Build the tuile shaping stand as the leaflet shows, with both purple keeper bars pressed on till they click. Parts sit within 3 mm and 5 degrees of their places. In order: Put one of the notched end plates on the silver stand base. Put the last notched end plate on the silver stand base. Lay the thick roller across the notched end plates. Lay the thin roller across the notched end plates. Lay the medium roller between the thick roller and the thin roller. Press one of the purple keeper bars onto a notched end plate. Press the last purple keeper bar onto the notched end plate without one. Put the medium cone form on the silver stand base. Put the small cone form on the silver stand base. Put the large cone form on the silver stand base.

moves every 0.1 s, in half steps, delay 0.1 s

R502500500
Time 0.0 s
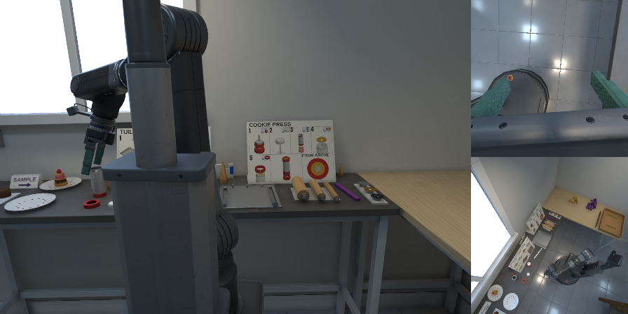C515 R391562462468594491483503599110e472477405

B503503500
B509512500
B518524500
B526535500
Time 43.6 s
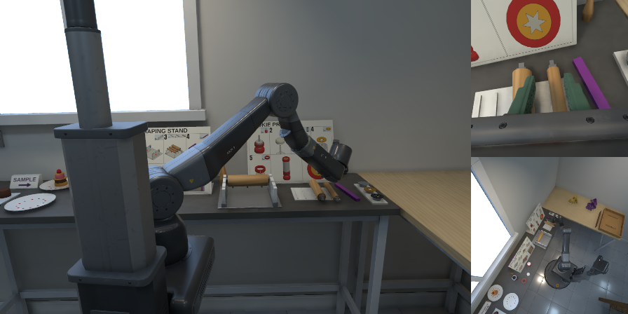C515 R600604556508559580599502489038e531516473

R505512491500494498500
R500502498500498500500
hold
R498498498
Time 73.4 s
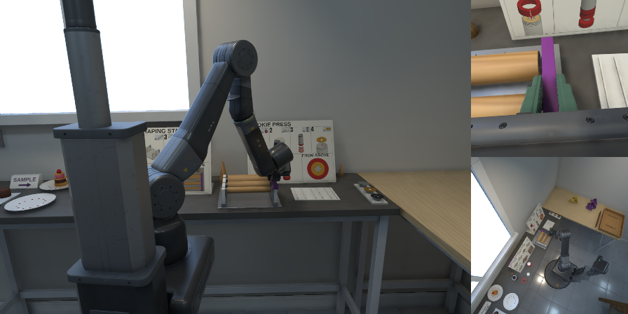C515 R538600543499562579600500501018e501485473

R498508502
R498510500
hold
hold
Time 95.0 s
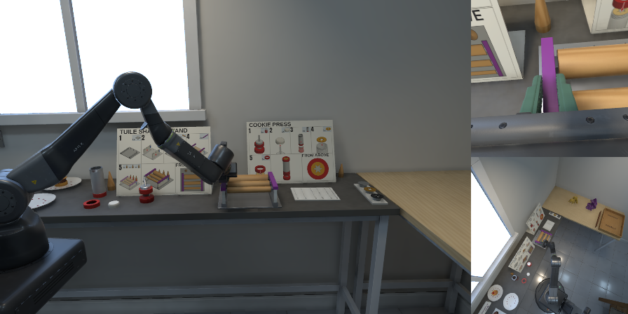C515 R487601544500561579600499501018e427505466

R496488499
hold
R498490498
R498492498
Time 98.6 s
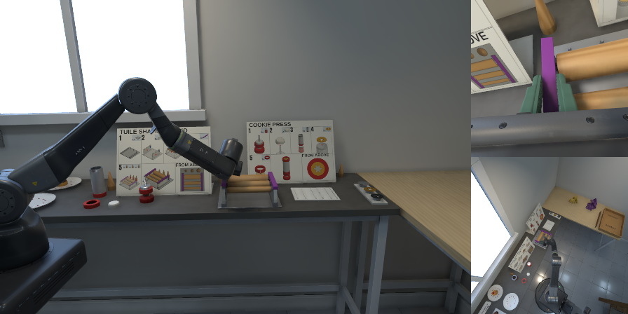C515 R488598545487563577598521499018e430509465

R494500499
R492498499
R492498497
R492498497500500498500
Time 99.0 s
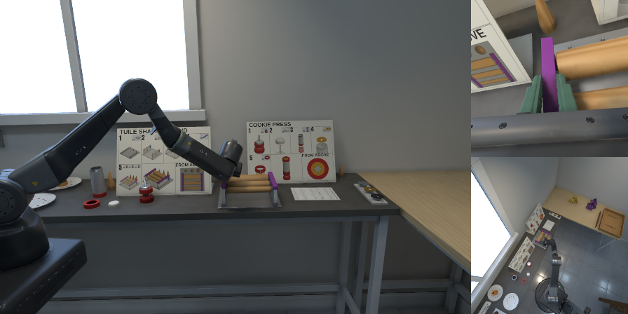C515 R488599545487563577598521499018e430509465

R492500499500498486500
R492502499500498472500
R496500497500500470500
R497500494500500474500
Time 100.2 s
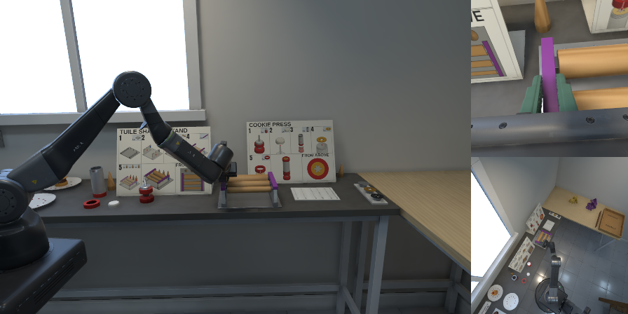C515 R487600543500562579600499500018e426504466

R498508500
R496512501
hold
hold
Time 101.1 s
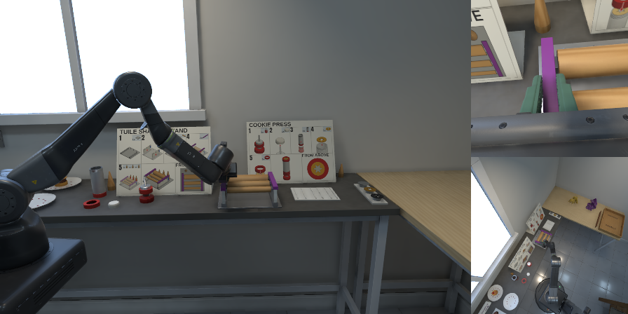C515 R487601544501561579600499500018e426504466

hold
hold
R498500498
R498504498500500500515
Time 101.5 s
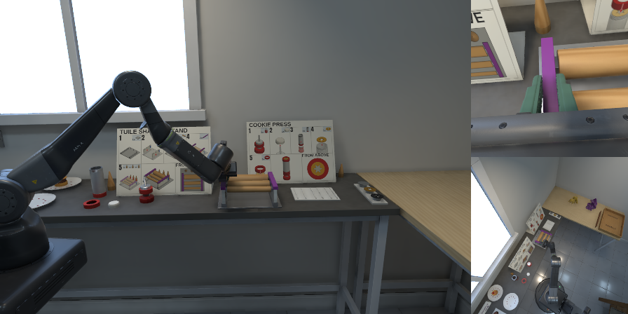C515 R487600544501561579600499500018e426504466

R498504498500500500509
hold
hold
hold
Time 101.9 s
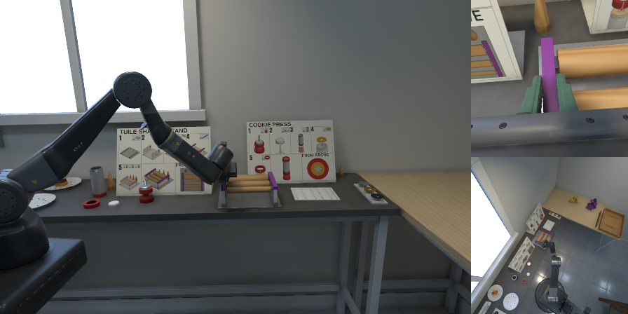C515 R487601544501561579600499500018e426504466

hold
hold
hold
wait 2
R494480499500502500500
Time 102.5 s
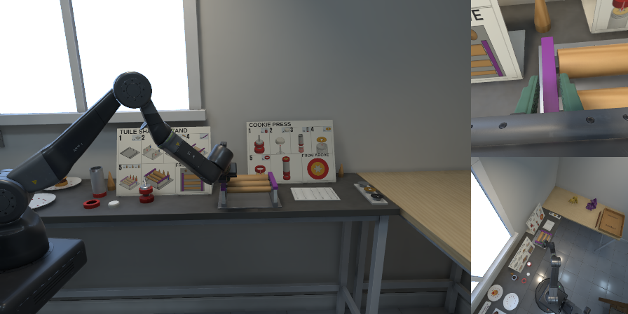C515 R487601544501561579600499500027e426504466

R486460500500504502500
R468442502503508504500
R448434507503512506500
R431430511501516508500
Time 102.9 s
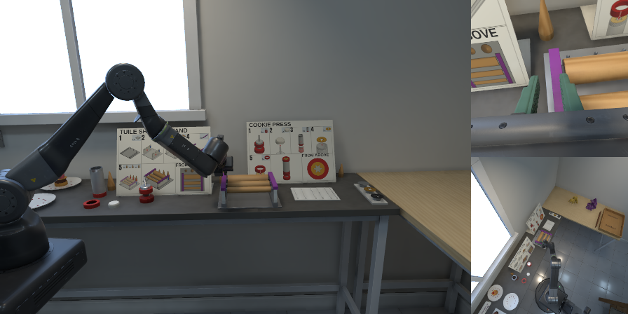C515 R481590544504561580600502494027e419495465

R420430517499518506500
R412434518497522506500
R408440518497522504500
R406448519494522503500
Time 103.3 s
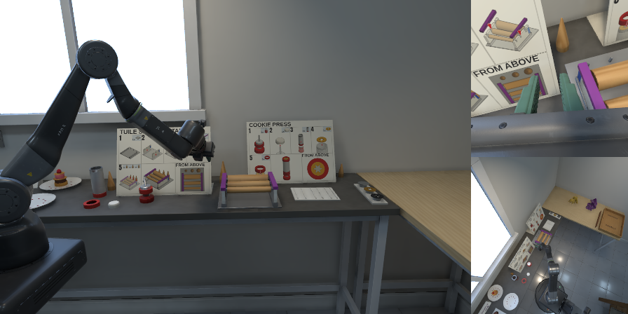C515 R466578548511562578598506481027e405484465

R404454519494522503511
R399460518494524501500
R397466516494524499500
R395470514494524497500
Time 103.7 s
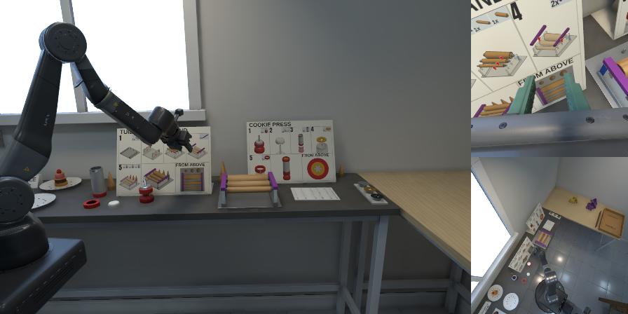C515 R442568552525566571592505462038e379471462

R396472510494526497500
R394474508496526497500
R394478508497526496500
R392482506497524496500
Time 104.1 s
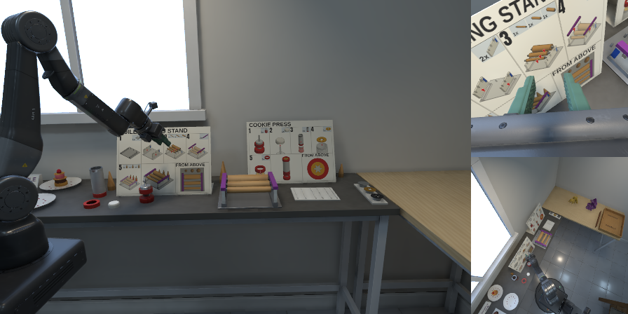C515 R423563555538567564585502447038e366466459

R394484504499524496500
R392488504499524496500
R392492506499524496500
R392496510502524498500
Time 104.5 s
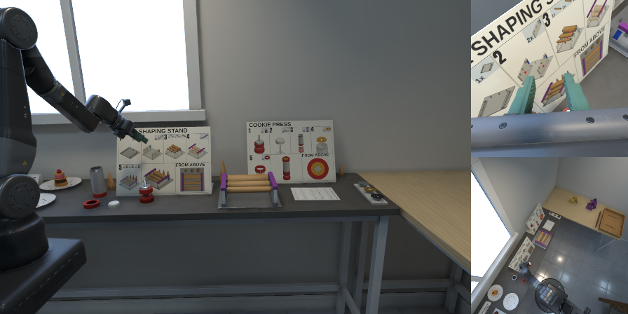C515 R400560556551566555574499433038e354464456

R393500512502524500500
R395506516502524500500
R396514522502524500500
R399522530504524499500
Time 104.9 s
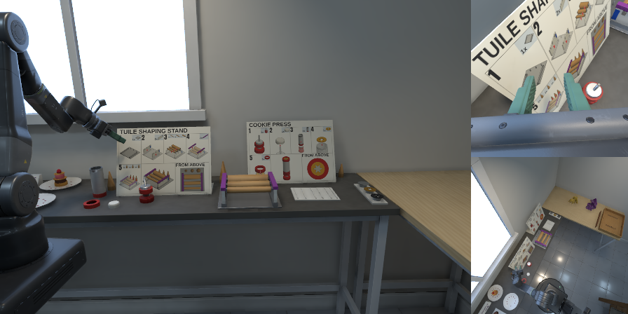C515 R378561559561565546561500420038e345465461

R404530535504526501500
R413542542503530504500
R424552549503532504500
R440558552503534504500
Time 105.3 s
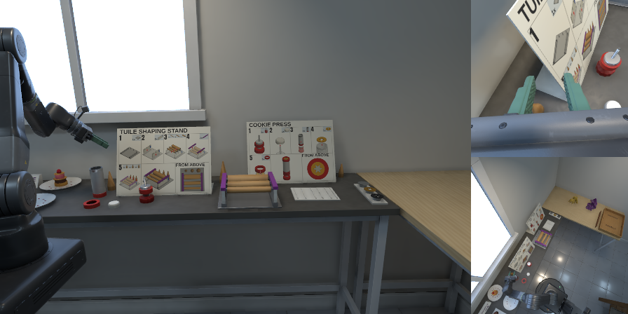C515 R358568567568564534543502410038e333472476

R458560548503536504500
R475560542503538506500
R488558532503538506500
R497552523501538504500
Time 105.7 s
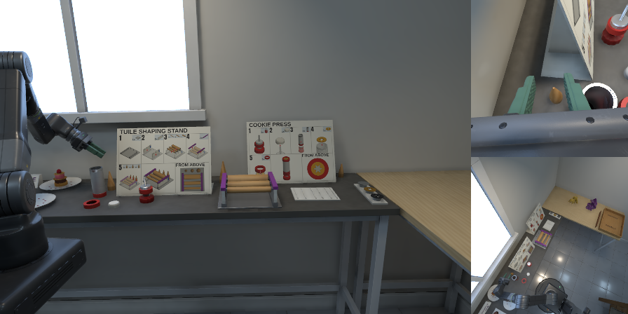C515 R349581578573566516517505402038e323486495

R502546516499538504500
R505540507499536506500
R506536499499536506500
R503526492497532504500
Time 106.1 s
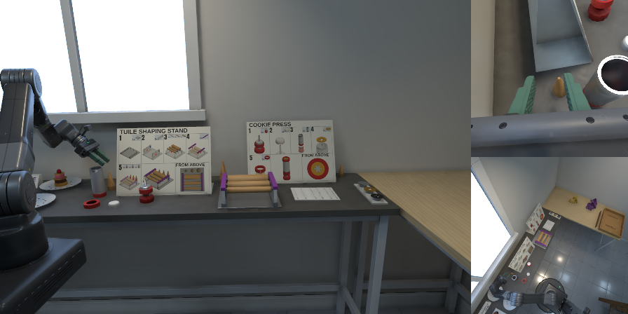C515 R349592581572569492486504401038e320501510

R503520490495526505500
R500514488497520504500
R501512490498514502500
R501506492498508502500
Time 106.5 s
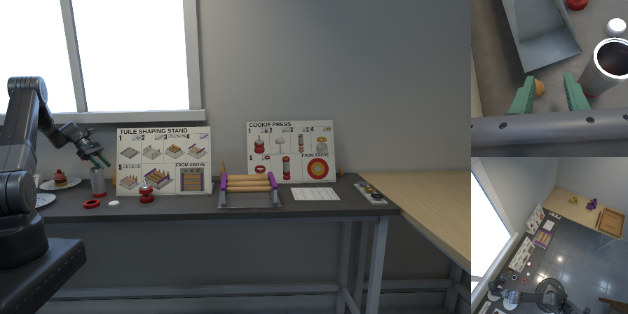C515 R349596579568570480471501404038e320505514

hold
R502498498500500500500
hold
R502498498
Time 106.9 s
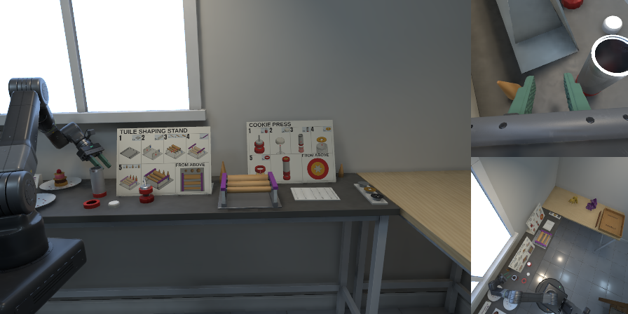C515 R349596579567571478469500405038e320506515

R506496501500494498500
R509496507499488496500
R509496509499484494500
R509494509499482494500
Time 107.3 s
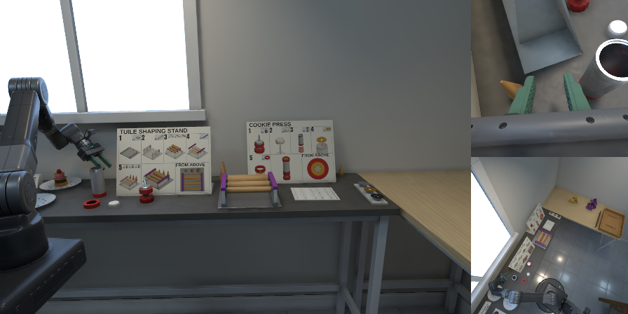C515 R350596580570569482474500403038e320506514

R509494507499480492500
R511496509499478492500
R510496513499478494500
R509494519500476498500
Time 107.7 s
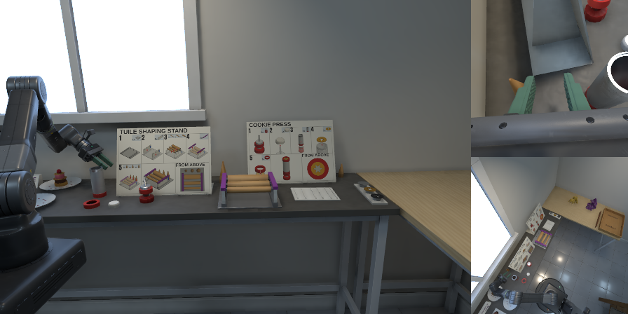C515 R352595582576565492489500401038e320505513

R506496531500472502500
R505498540499470506500
R506500542499474508500
R507500539499478510500
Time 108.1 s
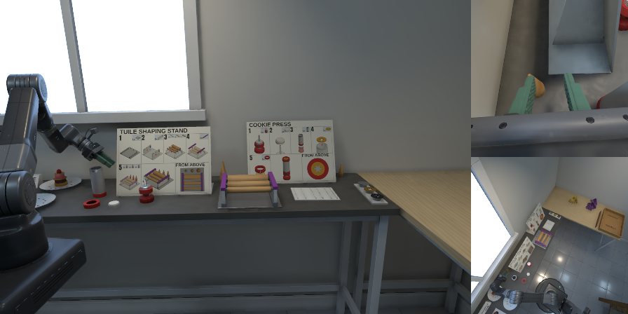C515 R353595589574567506509499400038e321503512

R508502531501482508500
R509504521501486506500
R505502509
hold
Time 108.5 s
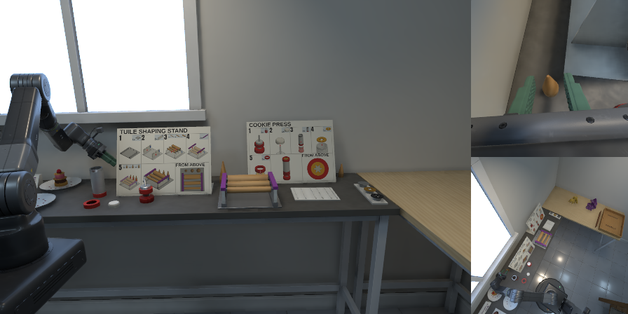C515 R355596596570570514521500402038e324502513

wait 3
R502500498
R504500497
R506500497
hold
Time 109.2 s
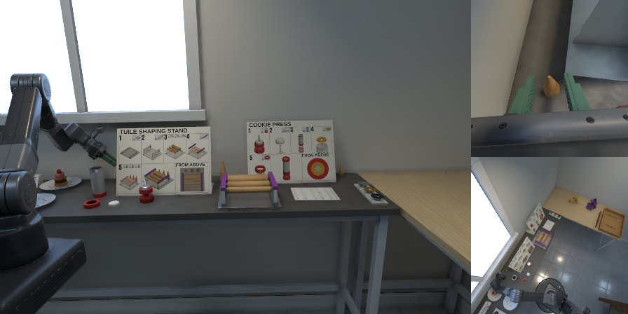C515 R355596596569570515521500402038e324502513

hold
hold
R504510499500498502500
R508524501
R512534500
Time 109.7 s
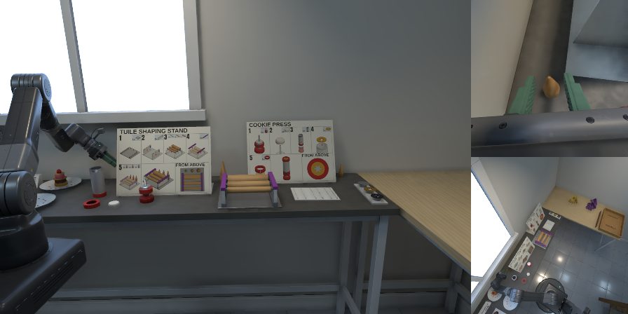C515 R356599596569571515522500402038e325503514

R514536502
R514530500502500500500
R512526500
R508518499
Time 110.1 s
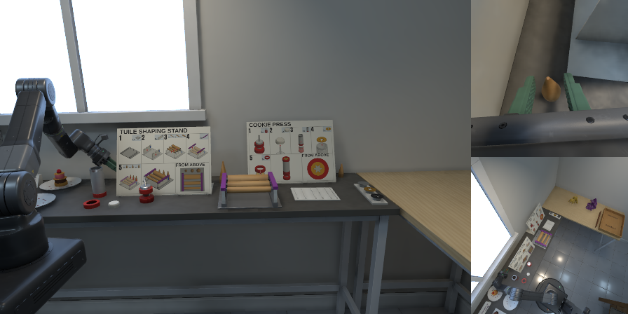C515 R359606597569571516522500402038e326507517

R506512499
hold
hold
R500498498500500500462
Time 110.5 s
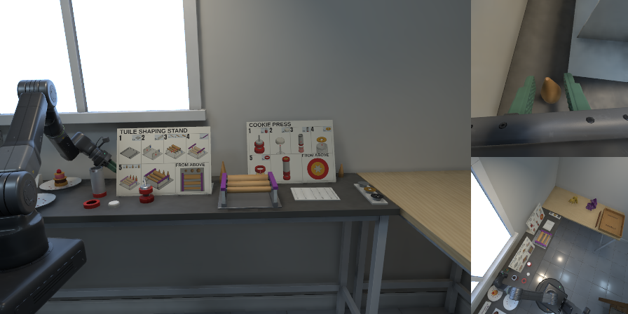C515 R359607597569571516522501402038e326508517

hold
hold
hold
hold
hold
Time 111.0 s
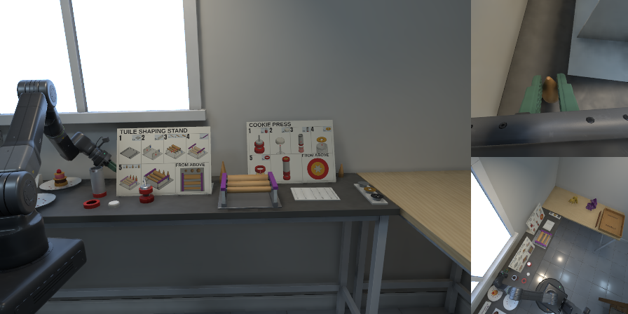C515 R359607597569571516522500402020e326508517

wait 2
R499478496
R497456490502496502500
R491434477502492502500
R485420464502488502500
R480410454503486504500
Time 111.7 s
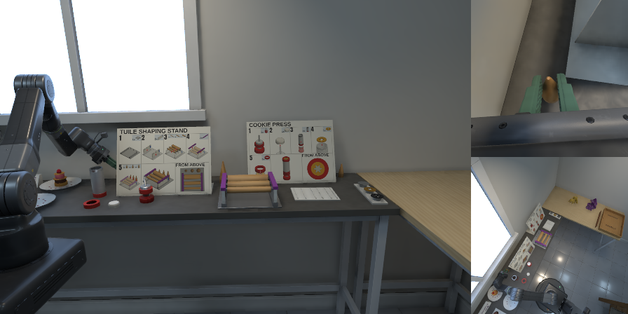C515 R358600595568571518525502403020e326501513

R481408446503484504500
R486408439503484504500
R493410436503482504500
R501412433503482504500
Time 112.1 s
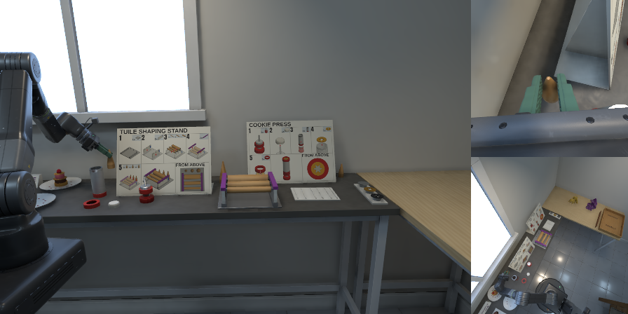C515 R354581584564572528536504407020e328484495

R513416430504482501500
R527422430504482501500
R546428433502482502500
R567438443500486500500
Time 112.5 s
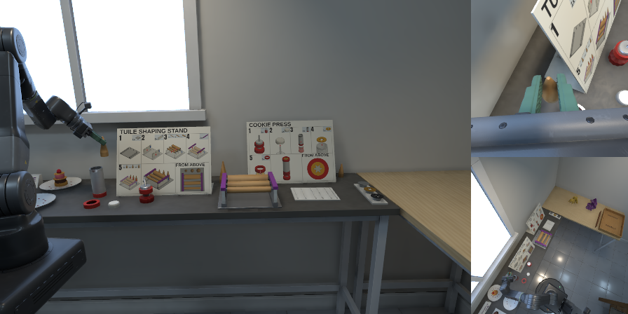C515 R356563570558572538548508413020e335470473

R585450454500490498500
R599462469497496496500
R607472482
R610482491497502496500
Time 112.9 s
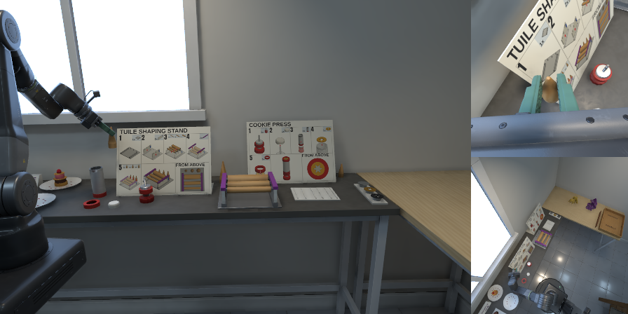C515 R373552560555572542555507417020e343464457

R610486495497504496500
R613490497497506496500
R613494499497508496500
R613498501497508496500
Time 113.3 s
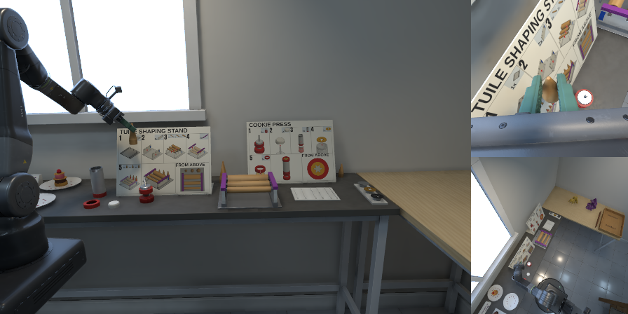C515 R396549559557572540553504416020e349464456

R611502501497506496500
R613504501497506496500
R611506501498508498500
R611508501498508498500
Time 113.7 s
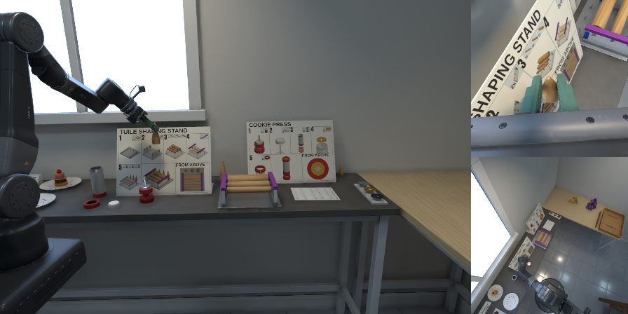C515 R420549559560572535550501413020e355466463

R611512501500506498500
R611516501500506498500
R609516503
R608520506500504498500
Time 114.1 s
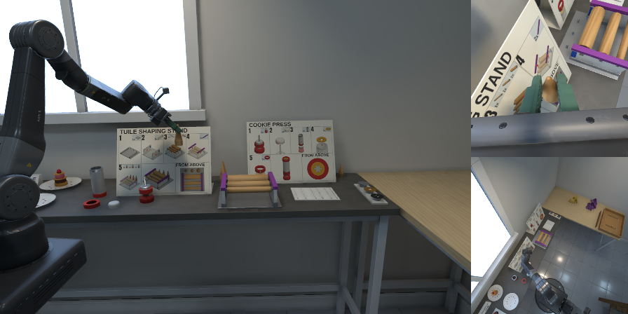C515 R444552559562572532545500411020e365470471

R608524506499504496500
R606532506500504498500
R604536508502504498500
R600540511
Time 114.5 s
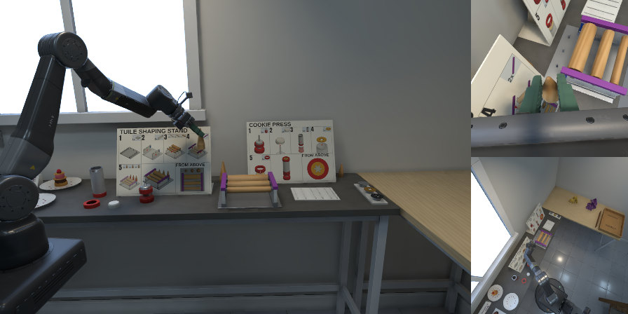C515 R470558560563571529543499410020e380479481

R599546513
R595552515
R589560516
R581568517
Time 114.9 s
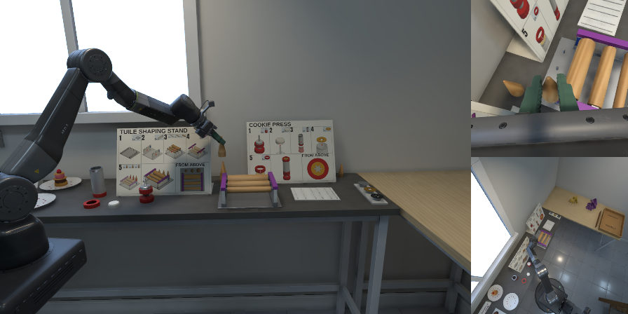C515 R489567563564571529542499409020e391488488

R575574520
R567576519
R557578519
R542570514
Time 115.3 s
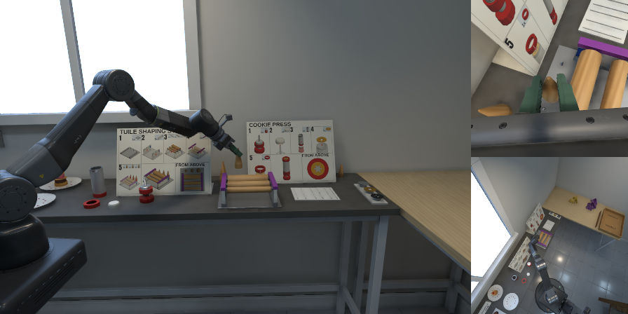C515 R506583567564571529542499409020e404504496

R530560512500502500500
R517544506
R508532503500500500500
R504514501
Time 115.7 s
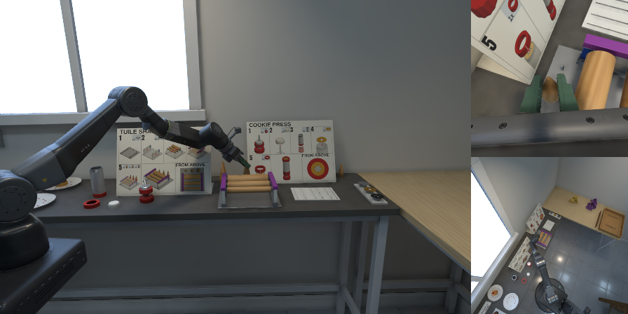C515 R514596569564571528541499409020e410516501

R500504500
hold
hold
hold
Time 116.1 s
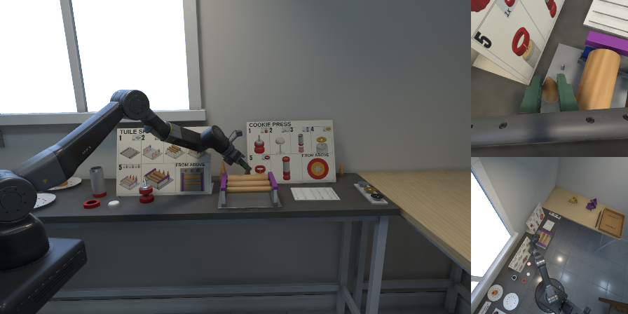C515 R514598570564571529542499409020e411518501

hold
R496498499
R494496499
R494496499
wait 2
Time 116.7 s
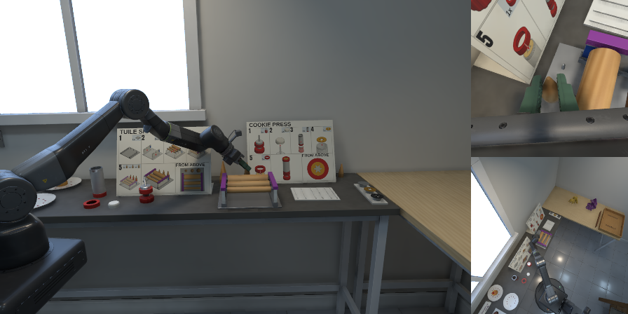C515 R514598570564571529542499409020e411517501

R497502496
R497508496
R497514496
R498516498
R498518498
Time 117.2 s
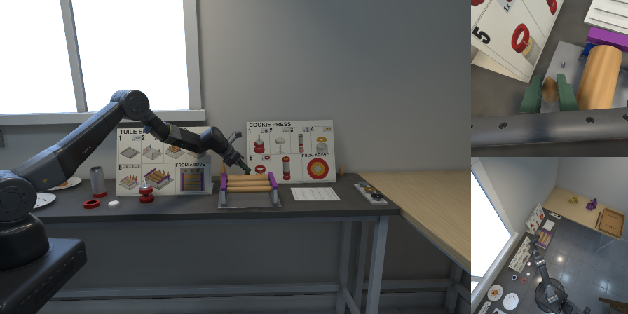C515 R514600569564571529542499409020e411518501

R498518498
R498518498
R498514498
hold
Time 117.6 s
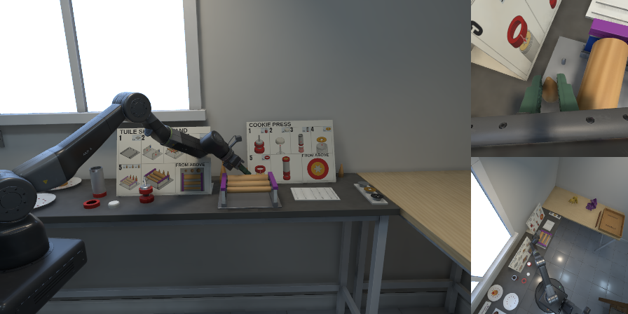C515 R514605570564571529542499409020e412520502

R498500498
hold
hold
R498500498500500502514
R498500498500500502510
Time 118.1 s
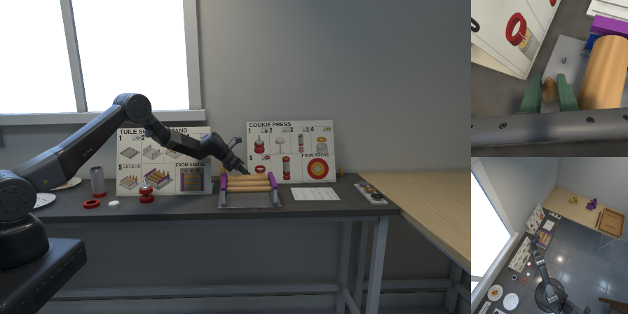C515 R514605570564571529542499409020e413521502

R498500498500500500500
hold
hold
hold
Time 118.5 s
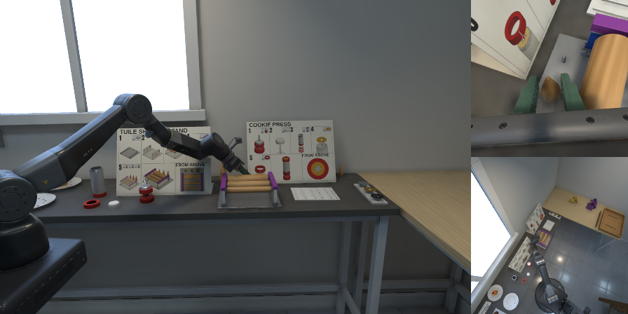C515 R514606570564571529542499409030e413521502

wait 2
R500482498
R502466498
R506446501503498496500
R509436505507496493500
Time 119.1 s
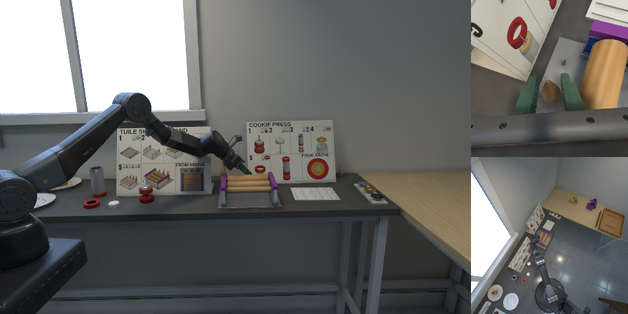C515 R514603569564571529542499409030e412519502

R509430505507496493500
R504434501
R493456495497502504500
R483480490493504509500
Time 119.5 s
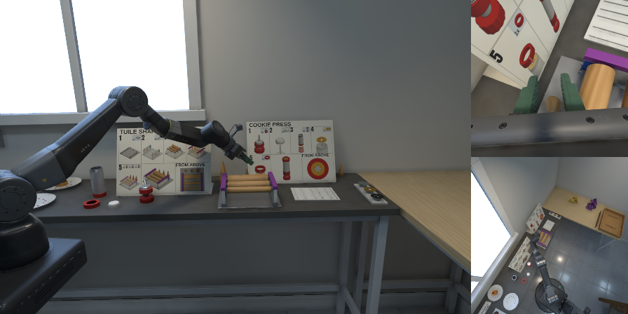C515 R516588570566568533544501410030e410513499

R485496494495504507500
R493498495
hold
hold
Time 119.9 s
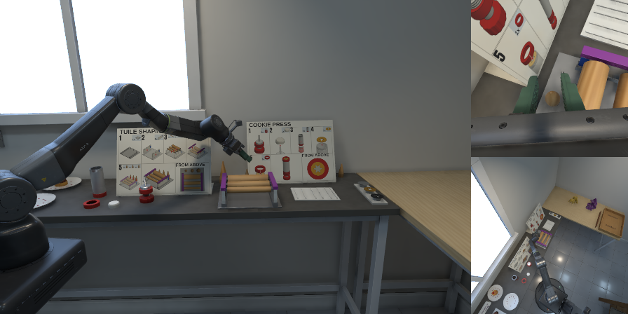C515 R514587570564571529542500409030e409513499

hold
B500497500
B501491500
B502485500
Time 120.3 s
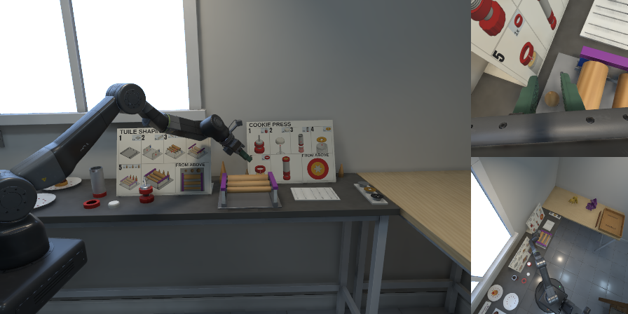C515 R515587569564571529542500409030e411512499

B503478500
B504472500
B504466500
B505461500
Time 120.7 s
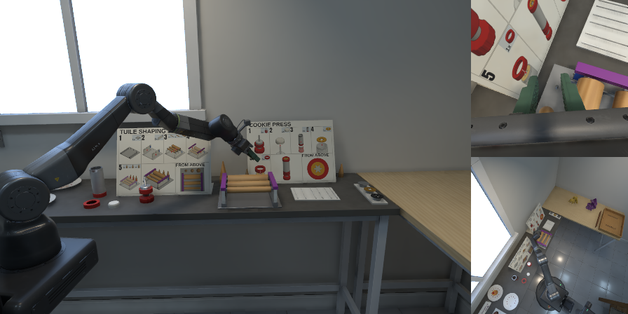C515 R525587569564571529542500409030e418513499

B505456500
B506451500
B507446500
B507441500
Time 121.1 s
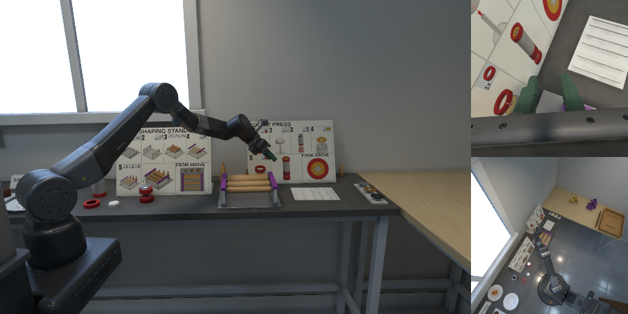C515 R548587569564571529542500409030e443513499

B508437500
B508434500
B508432499
B509430499
